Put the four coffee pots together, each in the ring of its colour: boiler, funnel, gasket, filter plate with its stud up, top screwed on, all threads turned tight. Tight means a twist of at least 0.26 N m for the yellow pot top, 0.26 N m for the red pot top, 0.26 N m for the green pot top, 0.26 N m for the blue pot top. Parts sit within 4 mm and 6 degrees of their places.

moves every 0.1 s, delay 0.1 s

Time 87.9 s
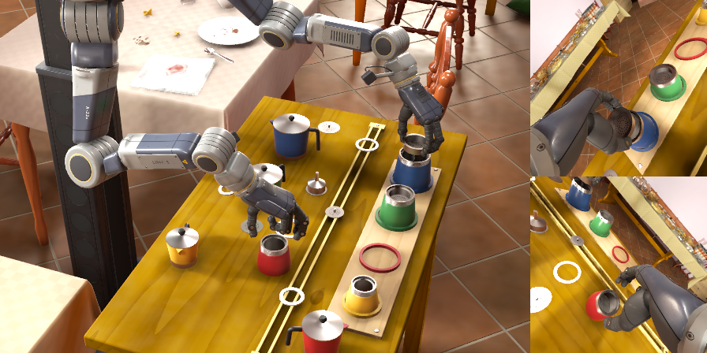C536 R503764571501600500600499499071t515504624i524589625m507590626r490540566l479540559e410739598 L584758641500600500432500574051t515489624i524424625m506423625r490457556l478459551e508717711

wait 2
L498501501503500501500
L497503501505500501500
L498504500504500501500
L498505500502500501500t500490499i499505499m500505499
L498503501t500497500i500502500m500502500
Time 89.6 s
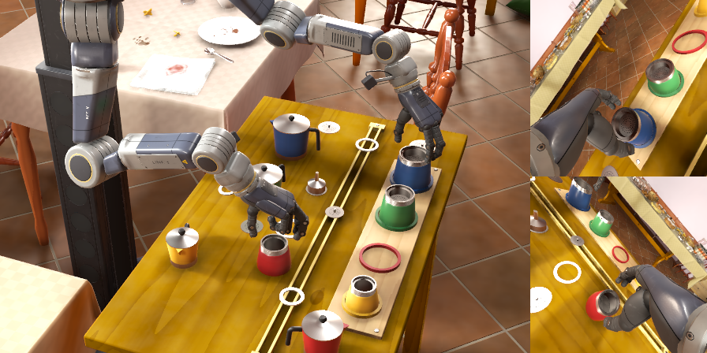C536 R502764571501600500600499499071t515504624i524589625m507590626r490540566l479540559e410739598 L583761642498600505433495574080t514501624i524407626m506407625r490459563l478460557e509716709

L499483501497500498500t501499500r500500502
L499481501496500499500
L499483501497500499500r500500502l500500501
L499489501
hold
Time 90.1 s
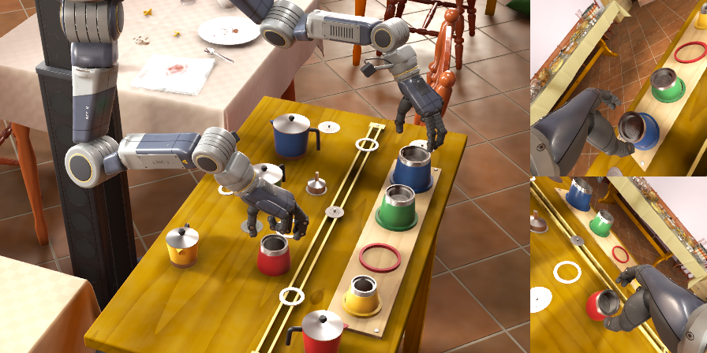C536 R502764571501600500600499499071t515504624i524589625m507590626r490540566l479540559e410739598 L583753642500600500432500574078t515500624i524407626m506407625r490459566l478460559e509717711

hold
Ll501501501
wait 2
R498508501t500504500i500499500m500499500
R498516501500500501500t500514500i499494500m500494499r500500498l500500499
R498517501t500505500i500498500m500498499r501500500l500499500
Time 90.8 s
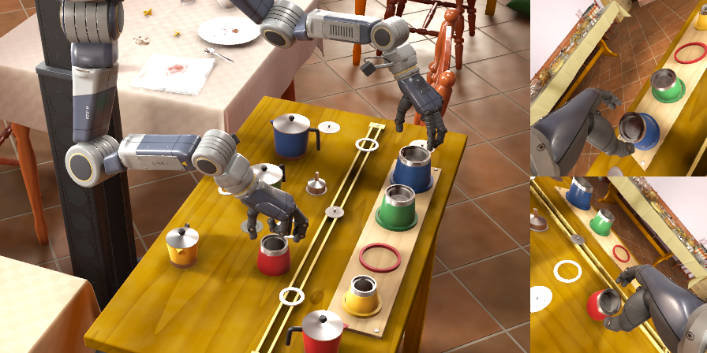C536 R502767571500600500600500499069t515506624i524589625m507590626r490540566l479540559e410739599 L583753642500600501432500574078t515500624i524407626m506407625r490459566l479461560e509717711

R499514501t500514499i499492500m500492499r500500498l500500499
Rt500493500i500501500m500501500r500500501l500500501
R499502501
Rt500489500
Rt500504500i500496500m500495501
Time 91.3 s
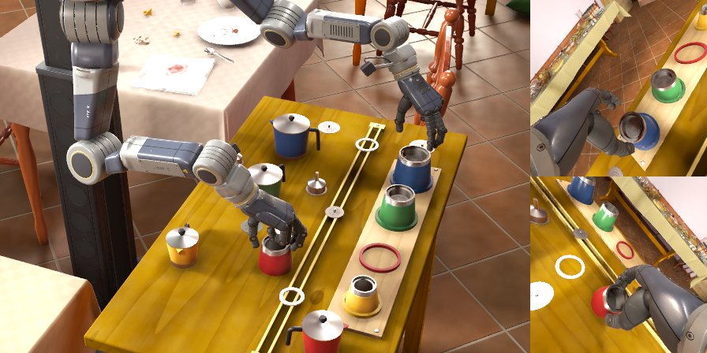C536 R502771571500600500600500499063t515508625i523586626m507587625r490540566l478539559e410740603 L583753642500600501432500574078t515500624i524407626m506407625r490459566l479461560e509717711

Rt500505500m500495501
Rm500495500
Rt500504500i500495500m500495500
Rt500504500i500495500m500494500
Ri500495500m500495500
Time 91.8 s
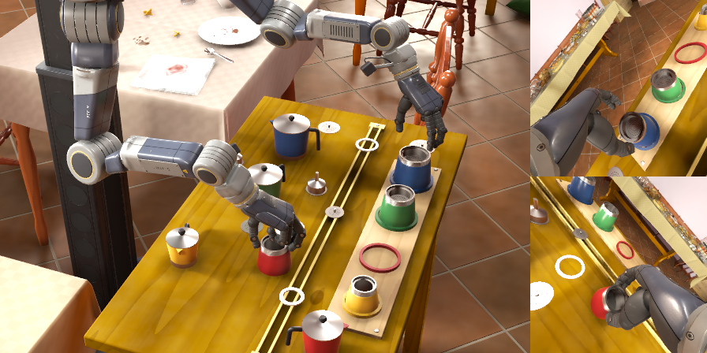C536 R502771571500600500600500499053t515512625i523580626m507580626r490540566l478539560e410740603 L583753642500600501432500574078t515500624i524407626m506407625r490459566l479461560e509717711

Rt500505499i500498499m500498499
Rt501518498i500493499m500493498r500500498l501500498
Rt502530494i499488498m499488496r500500497
Rt502532493i499485498m499485496l501500497
Rt502532492i498483497m499483495r500500497
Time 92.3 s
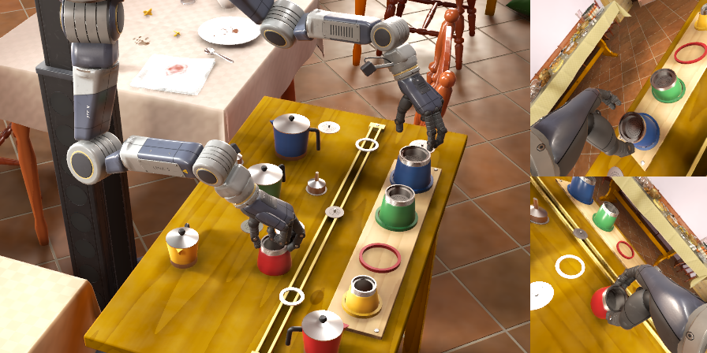C536 R502771571499600500600501499049t515515624i524579625m506579625r490540564l479539558e410740603 L583753642500600501432500574078t515500624i524407626m506407625r490459566l479461560e509717711

Rr500500497l501500498
Ri498483497l500500498
Rr500500497l500500498
hold
Rr500501497l500501498
Le496504492
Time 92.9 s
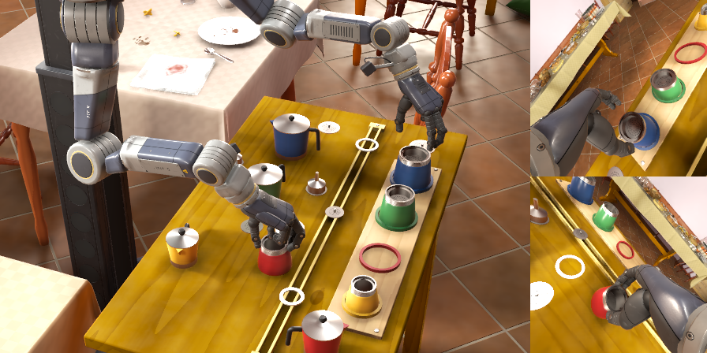C536 R502771571500600500600500499048t515515624i523578625m506578625r490540559l479540554e410740603 L583753642500600501432500574078t515500624i524407626m506407625r490459566l479461560e509717711

Le492507485
Rr499501498l500501498 L499499500e491508482
Le492506482
Le492505482
Rr500502499l500501499 Le492504482
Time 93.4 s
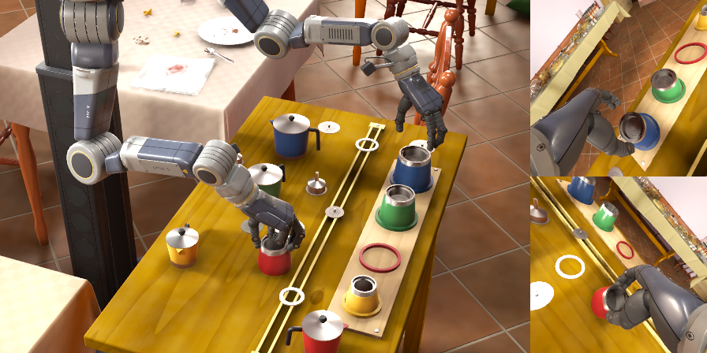C536 R502771571499600500600501499048t515515624i523578625m506578625r490541556l478541551e410740603 L583752642500600500432500574078t515500624i524407626m506407625r490459566l479461560e505720704

Le492504482
Le493502482
Lt500498500m500501500e493501482
R500492500 L492500502500503500500t500490500i500508500m500509500
R500481500 L481500504500506500500t500487500i500511500m500512500
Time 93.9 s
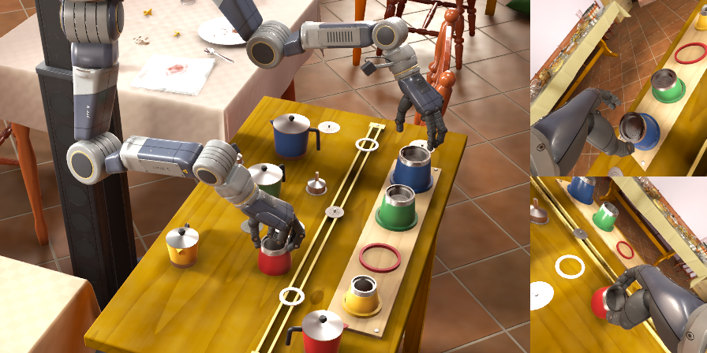C536 R502771571499600500600501499048t515515624i523578625m506578625r490543556l478542551e410740603 L583753642500600500433500574077t515499624i524407626m506407625r490459566l479461560e500722695

R514476501 L467500508500509500500t500488500i500511500m500512500e480516506
R536479502500498500500 L453501511500513500500t500496500i500504500m500505500
R554486502500497500500 L444502513500516500500t500497500i500505500m500504500
R562492502500497499500 L440503513500516500500t500499500i500501500m500502500
R565496503500497499500 L438503514499516501500t500494499i499503499m500504499r500500498l500499498
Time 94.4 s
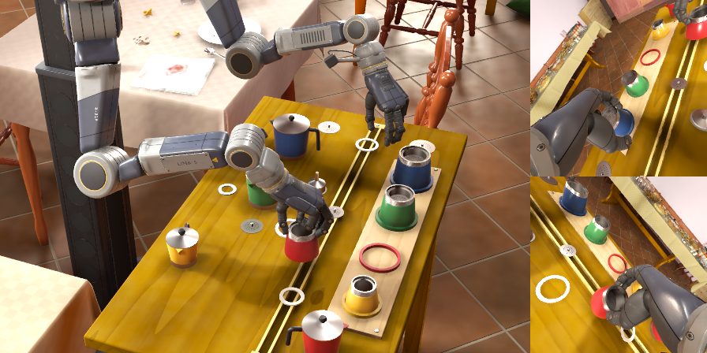C536 R519762571499600500600501502048t515515625i523578625m506578625r490543556l478542551e418734582 L560753647501600500451500587052t515487624i524419626m506420626r490459566l479461560e488731699

R565498503500497499500e556469473 L436502515499517501500t500499500i500501500m500501500r500501500l500499500
R562499503500497499500e556468484 L436502515500517501500t500495500i500504500m500503500r500500499l500500499
R557501502499497499500e553470496 L436502514500516501500t500501500i500501500m500499500r500500501l500500501
R543505502e541478504 L436502514500516501500t500501500
R524510501500499498500e523489506 L436502514500517501500
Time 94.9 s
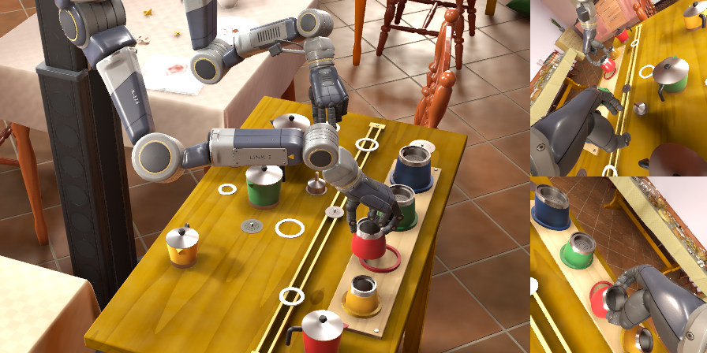C536 R553762573499600500600501508048t515515625i523578625m506578625r490543556l478542551e448718569 L527755654501600500479501598045t515483624i524423625m506423625r490460566l479461559e465740708

R508510500500499499500 L436502514500517501500
L436502513500516501500
L437505513500516501500
R499500500500500499500 L438509513500517501500
L448519511500517501500
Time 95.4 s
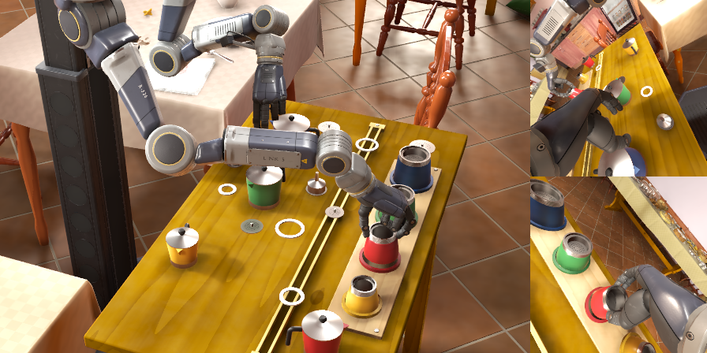C536 R557765573499600500600501509048t515515625i523578625m506578625r490543556l478542551e454714571 L493757662501600500509500600048t515484624i524422625m506421625r490460566l479461560e440739716

L464532508500516500500
L481535505500514500500
L493527502500510501500
L498516500500506501500
hold
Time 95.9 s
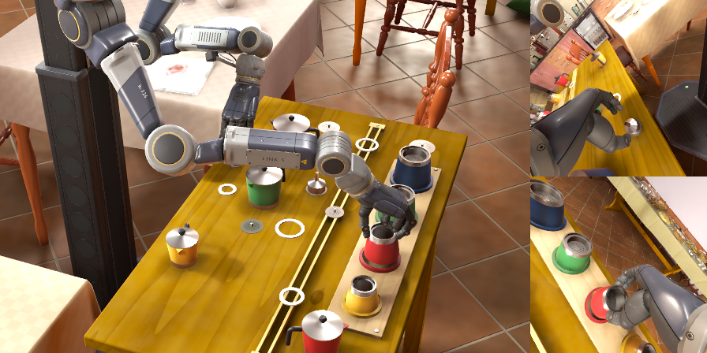C536 R557765573500600500600500509048t515515625i523578625m506578625r490543556l478542551e454715571 L480771665500600499533501594048t515484624i524422625m506421625r490460566l479461560e425735722

hold
hold
Rt501532491m501484496
L500500501
hold
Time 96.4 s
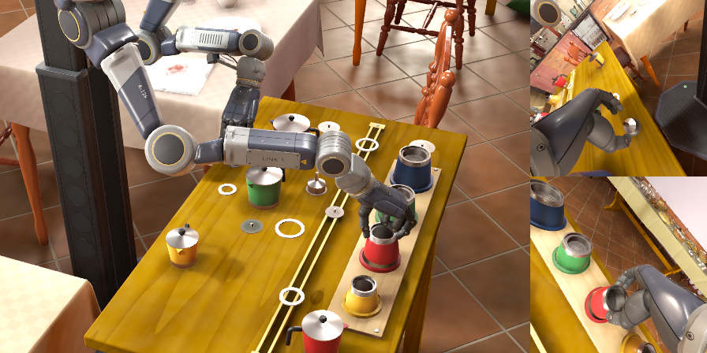C536 R557765573500600500600500509048t515515624i523578625m506578625r490543556l478542551e454715571 L480772665500600499534501594048t515484624i524422625m506421625r490460566l479461560e426735722

hold
hold
hold
R500500501499500503500
R501501502498500505500
R502501503498500506500t504532492
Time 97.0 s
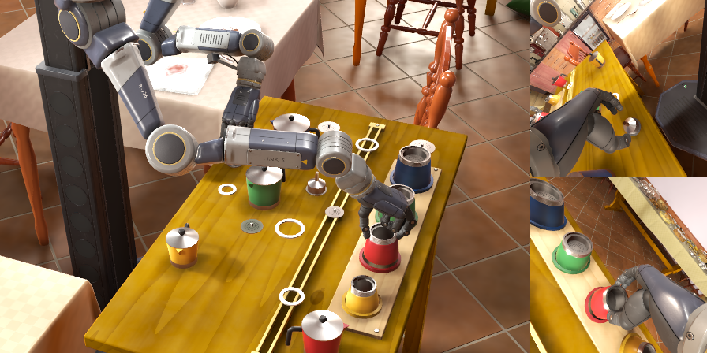C536 R557766573498600500600502509048t514515624i524578625m507579625r490543556l478542551e455714571 L480772665500600499534501594048t515484624i524422625m506421625r490460566l479461560e426735722

R502501502498500505500
R500502501
R499502501
R500502501500500500500
R501502501
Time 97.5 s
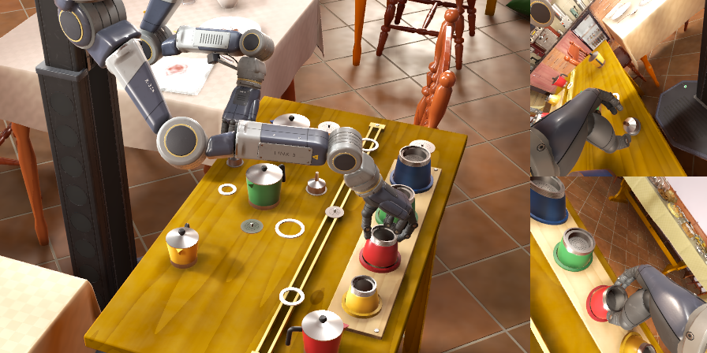C536 R558767573491600497599509509048t514515624i524578625m507579625r490543556l478542551e459711572 L480772665500600499534501594048t515484624i524422625m506421625r490460566l479461560e426735722

R500502500500500498500
R497503500500500497500
R495503500500500496500
R495503501500500495500
R496503500
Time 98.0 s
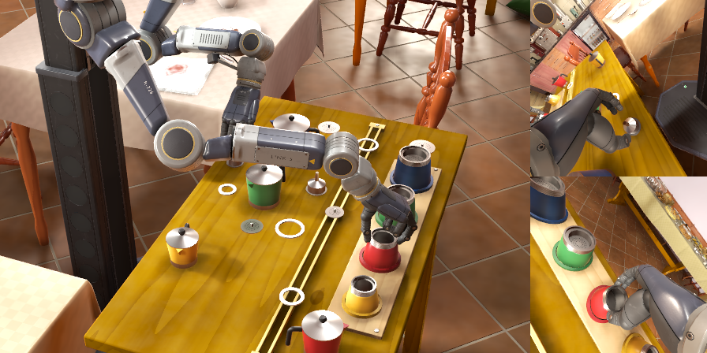C536 R558769573495600497599505509048t514515624i524578625m507579625r490543556l478542551e457713573 L480772665500600499534501594048t515484624i524422625m506421625r490460566l479461560e426735722

hold
hold
R500499501500500500500t504532492i498483497m499483496
hold
hold
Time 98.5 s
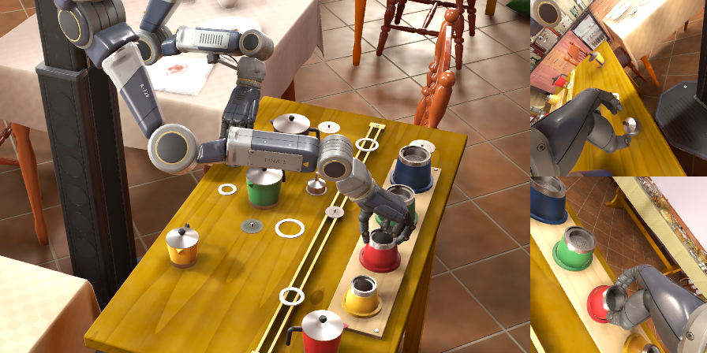C536 R557769573499600497600502509048t515515624i524578625m506578625r490543556l478542551e455715572 L480772665500600499534501594048t515484624i524422625m506421625r490460566l479461560e426735722

hold
hold
R499500500t501517497i499491499m500492498
Rt499500500i501500500m500499500
Rt500499500i500502500m500502500
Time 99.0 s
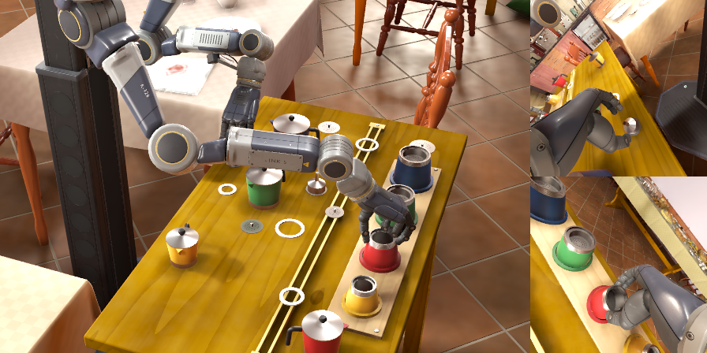C536 R557769573498600497600502509049t516514624i523578625m506578625r490543556l478542551e455715573 L480772665500600499534501594048t515484624i524422625m506421625r490460566l479461560e426735722

Rt500498500i500503500m500503500
Rt500497500i499504500m500504500
Rt500492500i500508500m500508500r500499502l500499501
R499499501r500497504l501497503
Rt499496500i500504500m500504500r500499505l501498506
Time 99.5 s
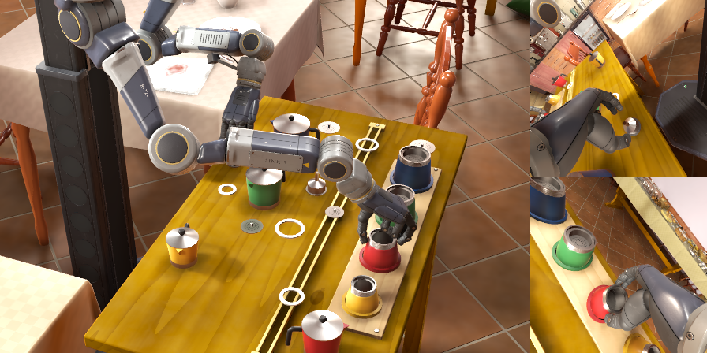C536 R557770573498600497600502509062t516508624i523585625m506585625r490542557l478542551e455715573 L480772665500600499534501594048t515484624i524422625m506421625r490460566l479461560e426735722

Rr500499503l501499504
Rt499501500r500501504l500500502
R499495500501500500500t500501500r500500503l500500502
R498488500502500500500r500501503
R498484500502500499500r500500502
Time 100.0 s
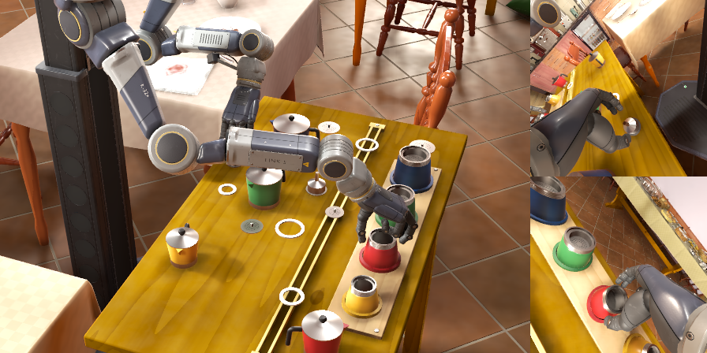C536 R557768573498600498600502509066t515506624i523587625m506587625r490541563l478540557e455715572 L480772665500600499534501594048t515484624i524422625m506421625r490460566l479461560e426735722

R499484501r500500502l500500502
R499488501501500499500
Rr500499501
Rr500499501
Rl501499501
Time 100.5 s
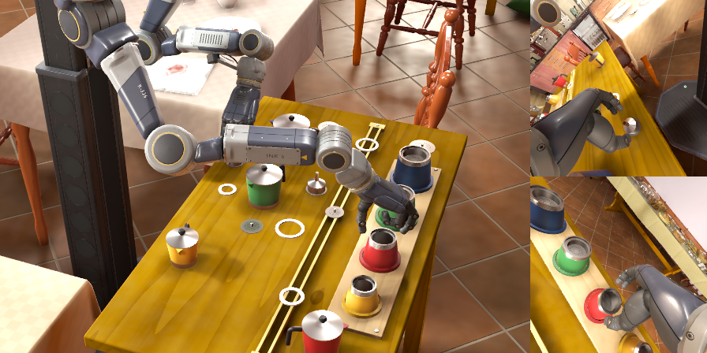C536 R557763573500600500600500509066t515506624i523587625m506587625r490541566l478540559e454714571 L480772665500600499534501594048t515484624i524422625m506421625r490460566l479461560e426735722

R499499501
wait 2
L499507501
L499514501501500499500
L499517500
L499517500
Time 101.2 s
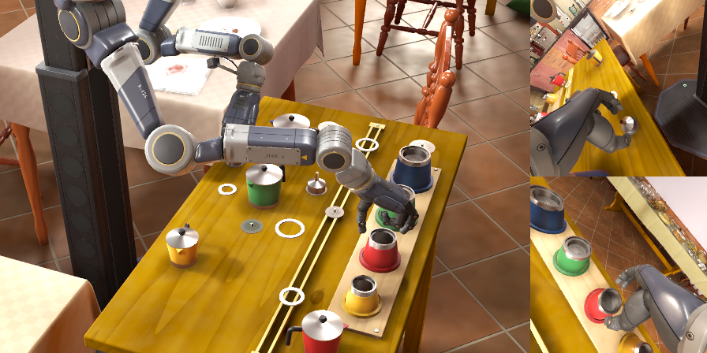C536 R557763573500600500600500509066t515506624i523587625m506587625r490540566l479539560e454714571 L480776665500600500534500594048t515484624i524422625m506421625r490460566l479461560e425735722

L499514501
L499510501
L499505501
hold
hold
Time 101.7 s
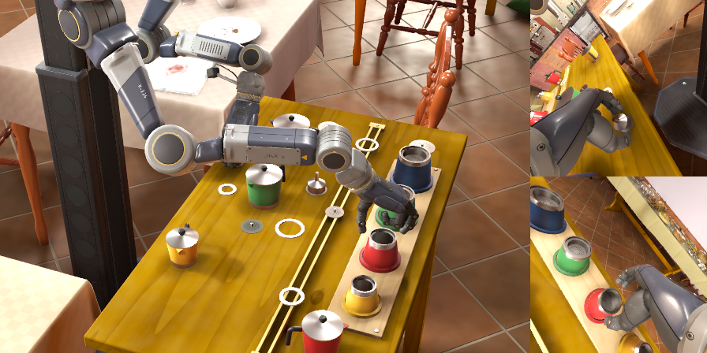C536 R557763573500600500600500509066t515506624i523587625m506587625r490540566l479539560e454714571 L480782665500600500534500594048t515484624i524422625m506421625r490460566l479461560e425734723

Lt500496500i500504500m500504500
Lt500495500i500505500m500505500
hold
Lt500496500i500504500m500505500
Lt500497500i500504500m500505500
Lt500497500i500504500
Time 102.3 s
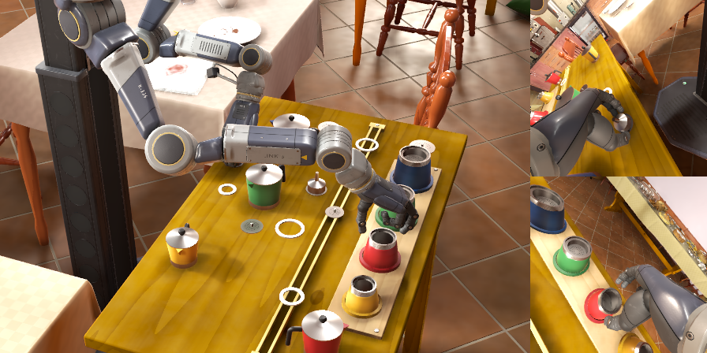C536 R557763573500600500600500509066t515506624i523587625m506587625r490540566l479539560e454714571 L480782665500600500534500594037t515479624i524428625m506428625r490460566l479461560e425734723

Lt500497500i500504500m500505500
Lt500497500i500504500m500505500
Lt499496500i500504500
Lt499501500i500504500m500499500
Lt500497500i500501500m500501500
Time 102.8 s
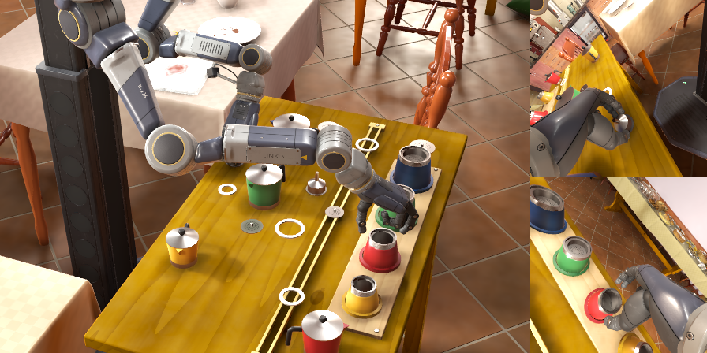C536 R557763573500600500600500509066t515506624i523587625m506587625r490540566l479539560e454714571 L480782665500600500534500594029t515477625i524433625m506433626r490460566l479461560e425734723

Lt501492498i500502499m500504498r500500498l500500499
Lt502486497i499504499m500507498r500500497l501500497
Lt501489498i499504499m500505498
Li499505499m500506498r500500497
Lr500500497l500500498
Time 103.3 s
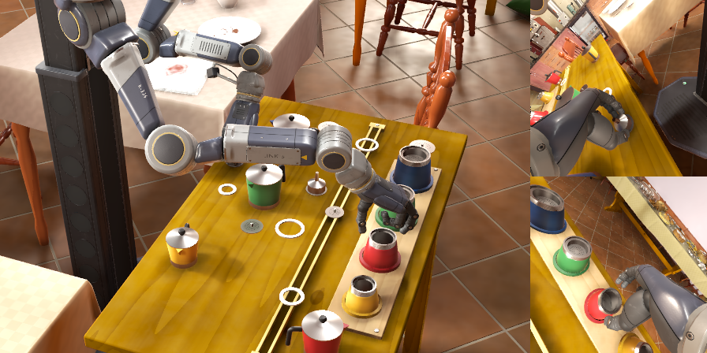C536 R557763573500600500600500509066t515506624i523587625m506587625r490540566l479539560e454714571 L480782665500600500534500594028t516476624i524433625m506433625r490460563l479460557e425734723

Lt500490498l500500498
Lr500500497l500500498
Lr500500497l500499498
R498499501501500499500t500504500i500496500m500496500
R493496502504499497500t500505500i500495500m500495500 L499496500r500499497l500499498
R487492504508498493500t500505500i500495500m500495500 L500492500
